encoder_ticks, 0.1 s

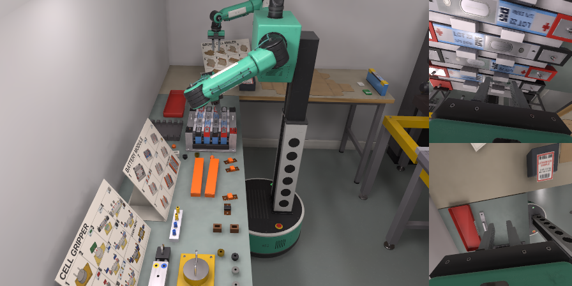R joints 53 103 -61 127 -88 80 116, 358 -507 350, -1 0 -100, -100 0 1, 26. L joints 65 20 -102 113 77 -79 -84, 319 -1 144, -31 -1 -95, 2 -100 0, 43. Torso joints 866. Base. Camera 301 1735 1056, 2 -84 -55, -100 -3 1
2647,3218,1358,3489,1045,2957,3365,26,2785,2272,885,3334,2928,1151,1094,43,866,0,0,2048

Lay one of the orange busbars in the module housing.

2646,3217,1357,3490,1044,2956,3366,26,2838,2298,895,3406,2911,1127,1179,43,866,0,0,2048
